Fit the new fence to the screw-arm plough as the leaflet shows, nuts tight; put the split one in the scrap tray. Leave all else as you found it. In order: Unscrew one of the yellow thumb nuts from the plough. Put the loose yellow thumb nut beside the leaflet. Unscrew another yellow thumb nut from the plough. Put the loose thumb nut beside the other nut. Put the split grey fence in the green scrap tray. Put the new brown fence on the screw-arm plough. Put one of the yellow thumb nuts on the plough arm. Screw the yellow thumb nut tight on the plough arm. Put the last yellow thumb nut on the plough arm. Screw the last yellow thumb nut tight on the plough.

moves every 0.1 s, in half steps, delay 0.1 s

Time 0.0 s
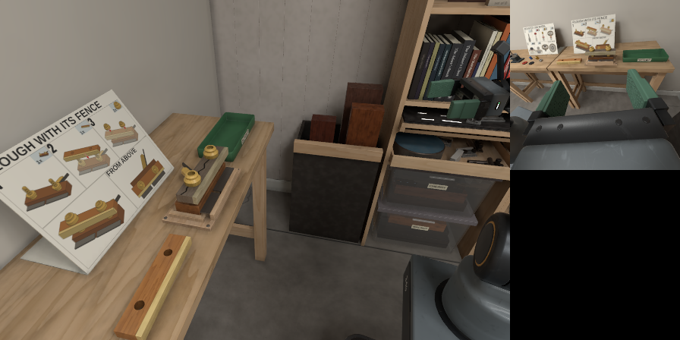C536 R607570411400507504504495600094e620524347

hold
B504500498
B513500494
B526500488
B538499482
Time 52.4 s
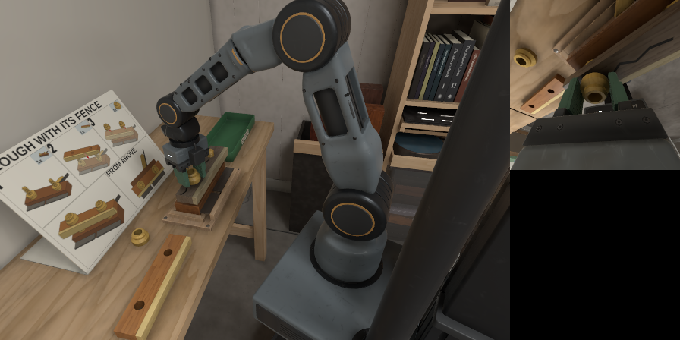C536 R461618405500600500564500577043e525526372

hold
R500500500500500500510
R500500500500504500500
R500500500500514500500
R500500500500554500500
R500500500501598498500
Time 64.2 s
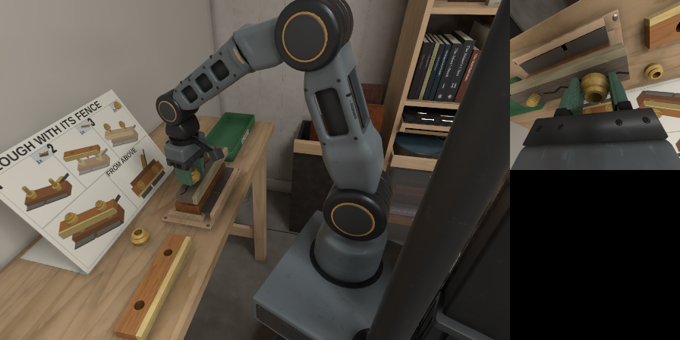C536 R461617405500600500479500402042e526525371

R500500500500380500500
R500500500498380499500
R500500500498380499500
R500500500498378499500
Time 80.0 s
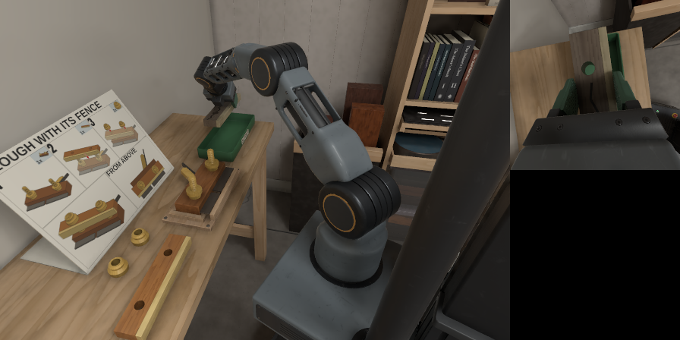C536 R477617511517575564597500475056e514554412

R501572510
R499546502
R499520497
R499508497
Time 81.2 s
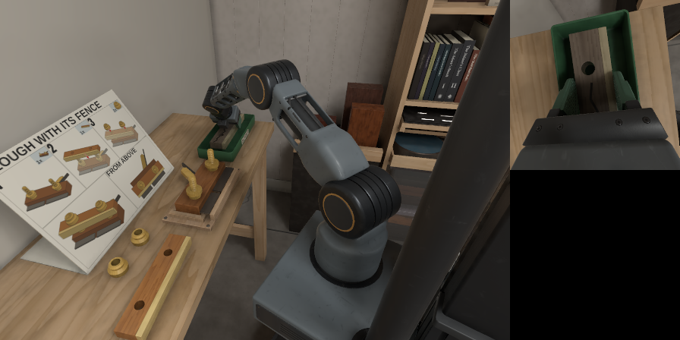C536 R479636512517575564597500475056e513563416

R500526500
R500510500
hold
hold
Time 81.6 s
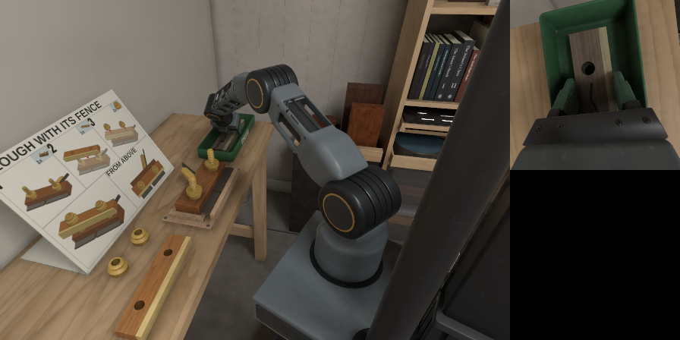C536 R479639512517575564597500475056e512565417

R501502498500502500513
hold
hold
hold
R500496500
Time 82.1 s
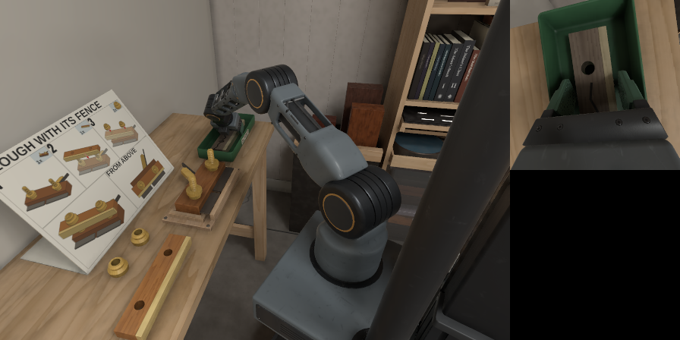C536 R479640512517575564597500474069e512565417

R500476500
R500452500
R498420499501500503500
R495398492503504509500
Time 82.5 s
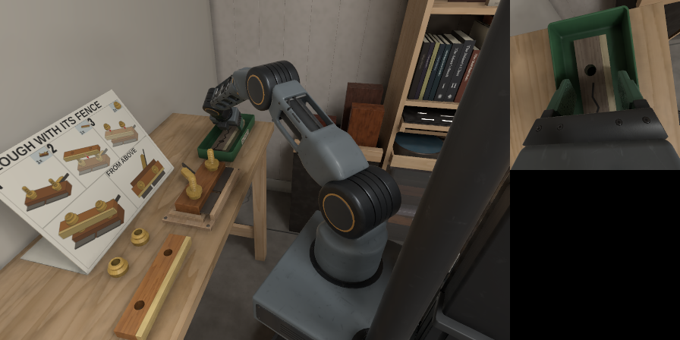C536 R479630512517575564597501474069e513560415

R492384471511512524500
R486388448516518541500
R478412419518526561500
R473440397513530575500
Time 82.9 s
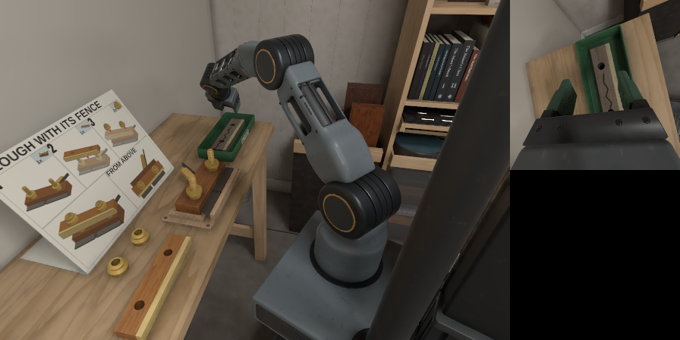C536 R476607501503571571588532464069e520541402

R472468384505532577500
R473488380496530576500
R470500376485530576500
R471502372474532578500
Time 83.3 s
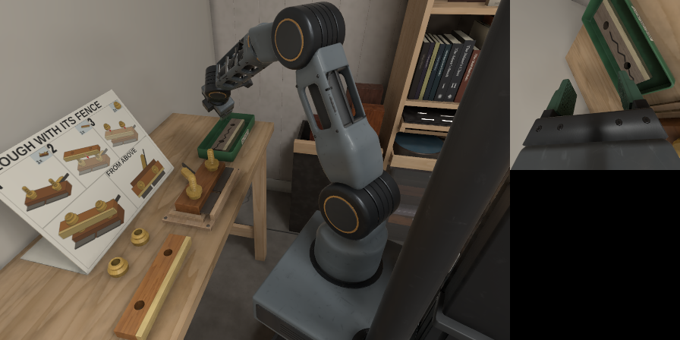C536 R470603476480567572547571447069e528528385

R471502367464534574500
R470504366454534568500
R471506375449532557500
R475506387448530547500
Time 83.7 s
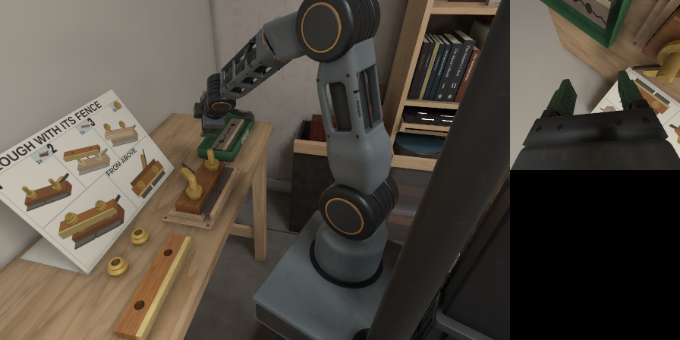C536 R464603448461572558495561421069e536522371

R478506393448528540500
R478504398445526534500
R478504400444526528500
R477504395438530522500
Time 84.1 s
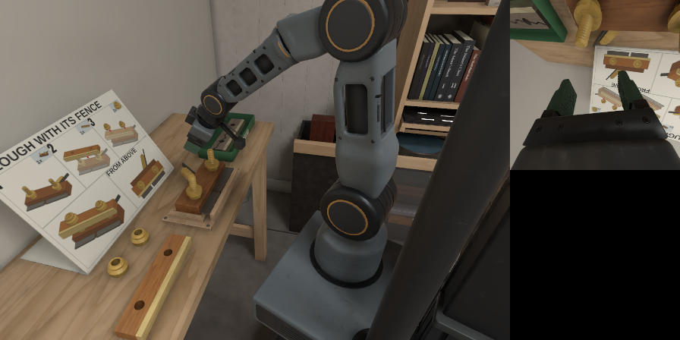C536 R460604426451579537466522409069e542521365

R476502382429534518500
R475502372421538511500
R476502371420538503500
R478502372419540493500
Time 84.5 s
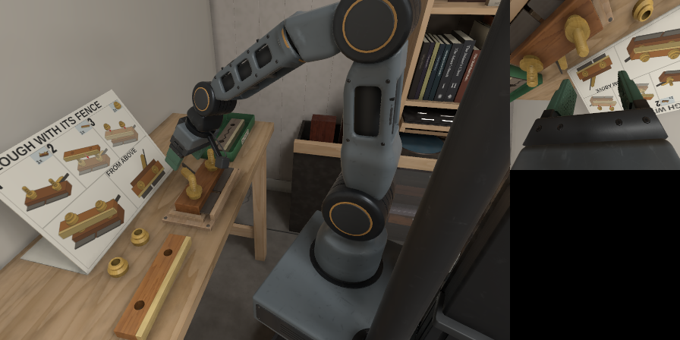C536 R456604400450586505441471424069e545520362

R478500372419540486500
R480500373423540476500
R480500373425540468500
R481500374429540459500
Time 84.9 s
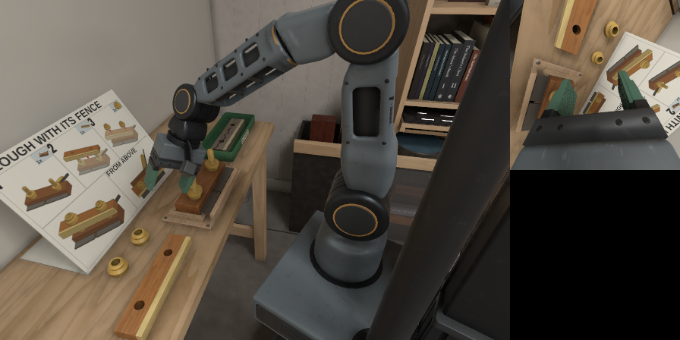C536 R452604373460586470418451470069e541521362

R481500374433538452500
R482518377442536446500
R483542382450534444500
R488568404464526453500
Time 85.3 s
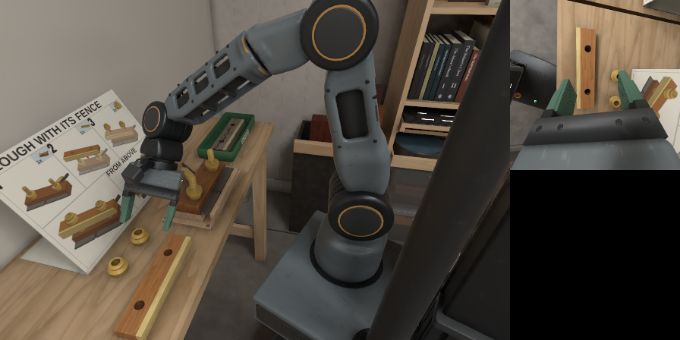C536 R448610344482578440402487514069e528523362

R492586438476516468500
R496584469488508482500
R499564487495504492500
R499538497
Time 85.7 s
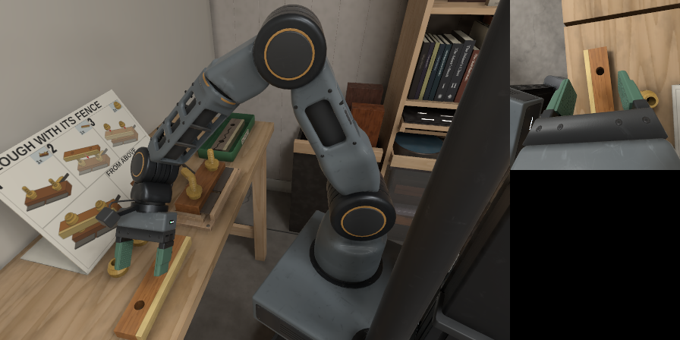C536 R447624338487575435402500520069e514529363

R500516500
R499506502
hold
R500500500
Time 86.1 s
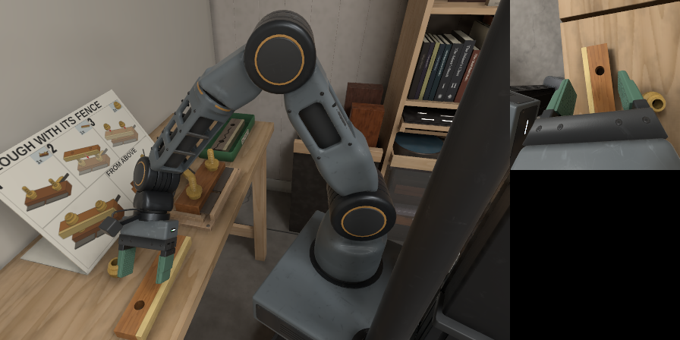C536 R447627338487575435402500520069e513530363

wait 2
R500502500
R498518499
R496538495499502502500
R496552495
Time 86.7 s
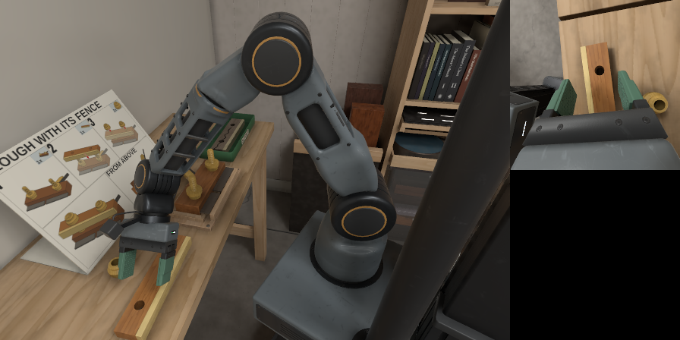C536 R447630337486575435402500521069e510532363

R498556499
R502544501
R502530501
R502516501
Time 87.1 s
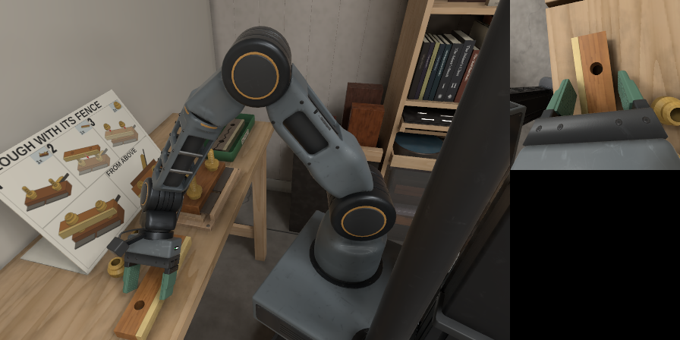C536 R446640337486575435402500521069e504536364

hold
hold
R500500500
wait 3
R500500500500500500471
hold
hold
